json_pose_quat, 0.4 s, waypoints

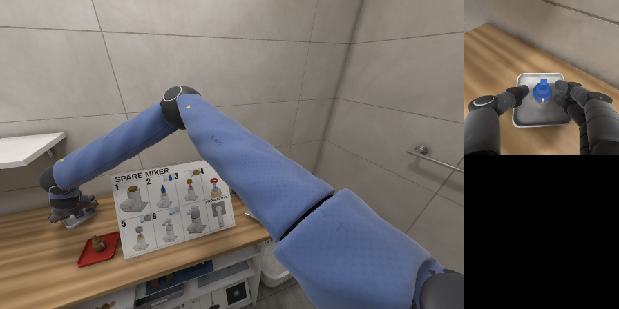R 937 299 40, 65 26 -71, 37 -93 0, 46, tips 0 -35 176, 15 34 178, -15 34 178. Base. Camera 137 -45 615, 77 -43 -48, -49 -87 0
{"arm": {"position": [0.937, 0.299, 0.040], "rotation": [0.072, -0.909, -0.176, -0.371], "gripper": 0.046, "thumb": [0.000, -0.035, 0.176], "index": [0.015, 0.034, 0.178], "middle": [-0.015, 0.034, 0.178]}, "base": [0.000, 0.000, 0.000]}

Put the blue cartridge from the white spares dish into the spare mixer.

{"arm": {"position": [0.938, 0.299, 0.038], "rotation": [0.072, -0.909, -0.176, -0.372], "gripper": 0.044, "thumb": [0.000, -0.032, 0.176], "index": [0.015, 0.031, 0.178], "middle": [-0.015, 0.032, 0.178]}}
